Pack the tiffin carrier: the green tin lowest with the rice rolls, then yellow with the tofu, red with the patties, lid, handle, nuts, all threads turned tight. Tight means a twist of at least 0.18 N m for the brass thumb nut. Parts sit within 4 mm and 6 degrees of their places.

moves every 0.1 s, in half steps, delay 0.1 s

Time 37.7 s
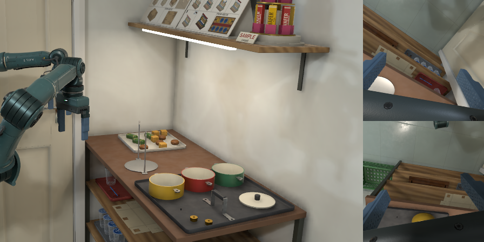C514 R419603601500600501424499565110e406566529 L385608693500600500424500564110e311568685

hold
R500496500 L500496500
R500484500e500484500 L500484500e500484500
R500468500e500466500 L500468500e500466500
R500456500e500456500 L500456500e500456500
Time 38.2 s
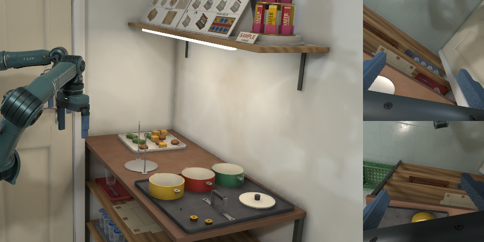C514 R419599601500600501424499565110e406563529 L385604693500600500424500564110e311564685

R500448500e500454502 L500448500e502456499
R500448500e500454502 L500448500e503456497
R500456500e500458500 L500456498e500458498
R500458500e500458500 L500458500e500460500
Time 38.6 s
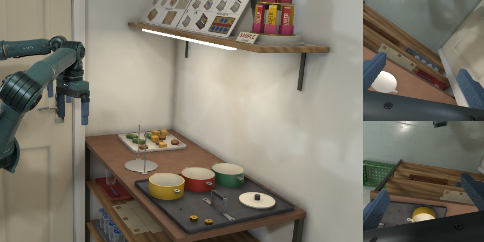C514 R419588601500600501424500565110e405553529 L385594693501600500424500564110e311555685

R500460500e500458500 L500460500e500460500
R500462500e500458500 L500462500e500458500
R500460500e500458500 L500460500e500458500
R500460500e500458500 L500460500e500458502
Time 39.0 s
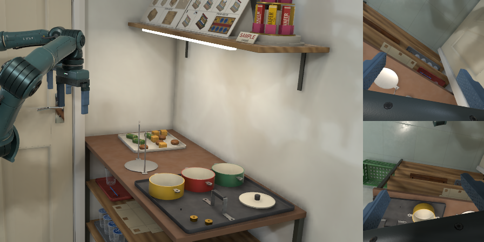C514 R419580601500600501424500565110e405544529 L385585693500600500424500564110e311546685

R500470500e503462497 L500468500e497460503
R500484500e503476497 L500484500e497474503
hold
hold
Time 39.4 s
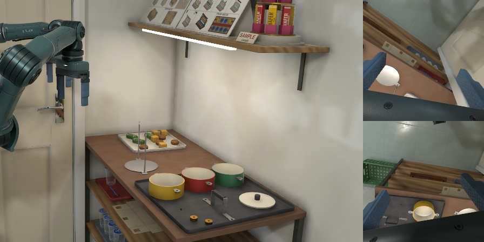C514 R419576601500600501424500565110e406539529 L385581692500600500424500564110e311540685

hold
hold
hold
B502501497
B505502490
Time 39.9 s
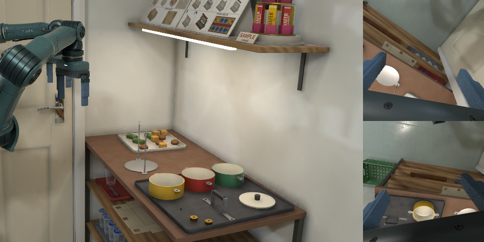C514 R419576601500600501424499565110e406539529 L385581693501600500424500565110e311540686

B510504481
B515507471
B521509463
B525510454
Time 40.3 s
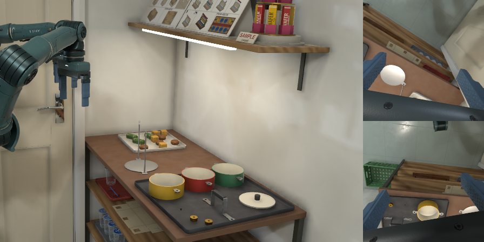C514 R421575599500600501429500571110e402539528 L394581693501600500429500571110e321540692

B529511447
B533513440
B536514434
B539515428
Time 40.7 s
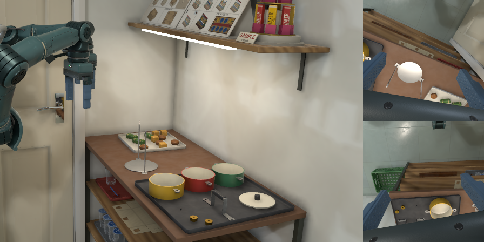C514 R426575594501600501443499582110e395539528 L416581692501600500443500582110e343540703

B541515425
B543515422
B545516419
B546516417
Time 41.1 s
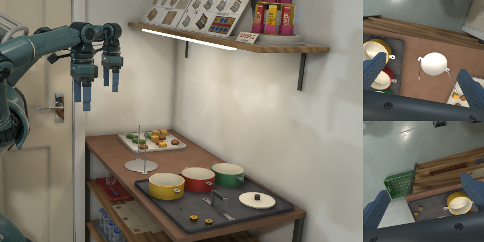C514 R431575587501600501463499593110e385539529 L444581684501600500463500593110e376540712

B545516417
B545516418
B543516421
B542516423
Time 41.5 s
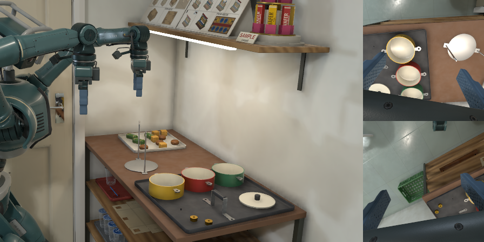C514 R434575578501600501487499599110e375539534 L470581669500600500487500599110e411540713

B540515427
B538514432
B534513438
B530512444
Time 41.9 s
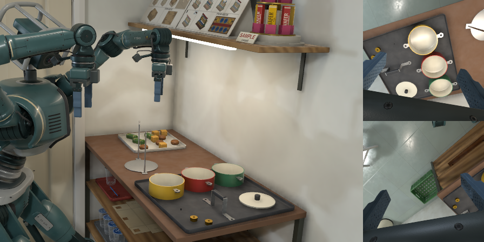C514 R435576570501600501508499600110e368539539 L489581652500600500508500600110e440540707

B525510452
B521508461
B517507469
B512505478
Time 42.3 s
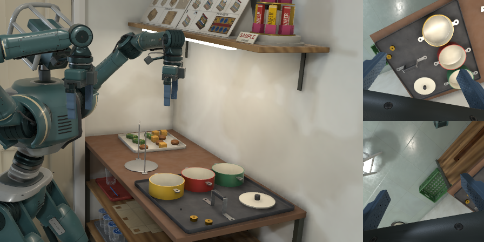C514 R434576565501600500520499598110e364539543 L498581640500600500520500598110e456540701

B507503486
hold
hold
hold
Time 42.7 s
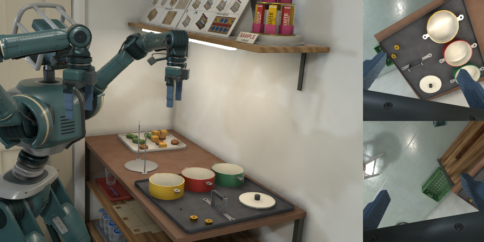C514 R434575565501600500522499597110e363539543 L499581637500600500522500597110e459540699

hold
hold
R503502505502510500500e507504496 L509512513500490500460
R507504512504524501500e513504491 L520526529500478500460
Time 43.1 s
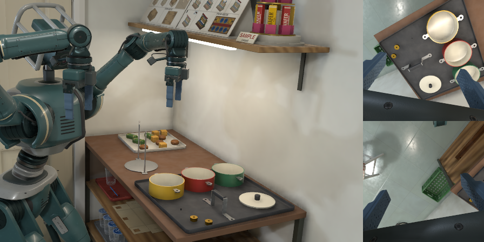C514 R434576565501600501525499597110e364539543 L500582638501600500520500598110e459540700

R513508522508538502500 L534540547500464500460
R518510527510548502500e515490506 L541550559500454500460
R519512531509556504500e520494503 L547556569500448500460
R521510534509562504500e523498497 L548560572500444500460
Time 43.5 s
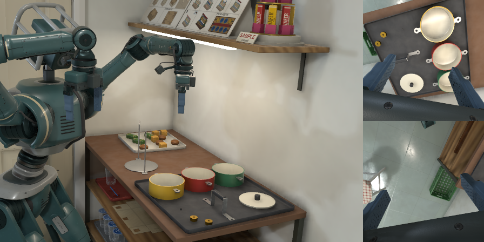C514 R437578570500600507556494583110e367538543 L508592650501600500488500599074e462543709

R521512534511564507500e526500496 L550562572500444500460e523534549
R523512534512564509500e529506491 L550560572500444500460e530548553
R523512534512564509500e529504491 L550562572500442500461e527546548
R523512534510564511500e527502492 L550562572500444500500e523546543
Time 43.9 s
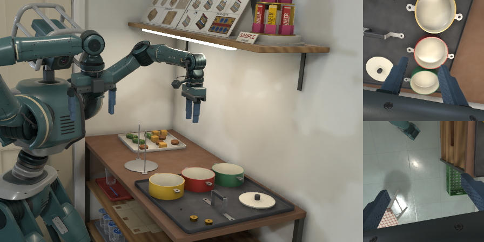C514 R442580578499599516588493547110e373538542 L519605665500600500448500585038e467551720

R518512535509564513500e528502496 L548560572500444500500e520544538
R520512536511564513500e529508491 L551560570500444500500e518548535
R523512534511564515500e529506491 L550562572500444500500e518546529
R523512532510562517500e530506495 L550562572500444500500e517548525
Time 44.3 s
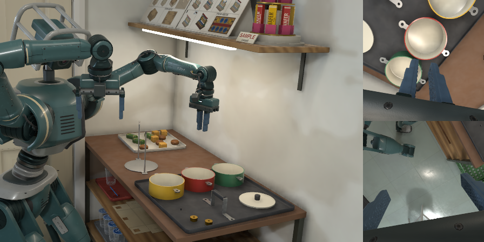C514 R447583585498597524600501502110e380539541 L530618681500600499417500556017e471561727

R521512534510562517500e528506496 L549562570502444500500e516550520
R521512534510562519500e527504498 L547562567502448500500
R521512534509562521500e529504499 L540564557500456498500
R521510534509562521500e530506497 L531566543500466498500
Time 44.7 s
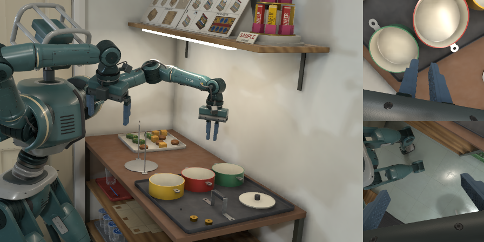C514 R451585593497595532589517458110e386540540 L540632695500600500402500521017e474571730

R521510534511562523500e529506499 L522566528500478498500
R523512534510560525500e529506499 L514562518500486500500e509542506
R523512534510560525500e531508499 L506558510500492500500e508540508
R521510534508558527500e529508499 L503550505
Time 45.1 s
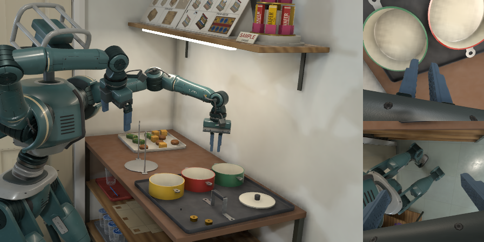C514 R456588600497591540558535426110e393541540 L544646700500600500400500508017e476579731

R521510534507558529500e531510499 L500530500
R523512534509558529500e531510499
R521512534509558529500e529510501
R521510534509556531500e529512501
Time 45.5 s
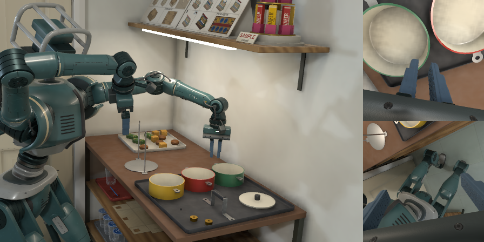C514 R461590607496588548513548413110e399543540 L544650700500600500400500509017e477581731

R521510534508556533500e531514501
R523512534508556535500e532512504
R523512532508554535500e532512504
R521510534507554537500e533514502
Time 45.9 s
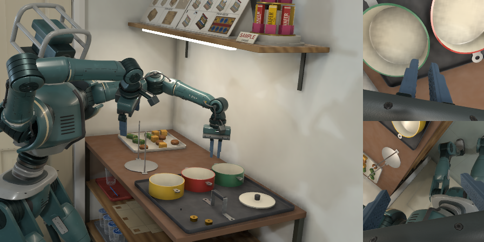C514 R465593615495583555466551421110e406545541 L544649700500600500400500509017e477581731

R521510534509554539500e531516501
R521512534509552539500e530516503
R521512532507550539500e529512507
R521510532507550541500e529512507
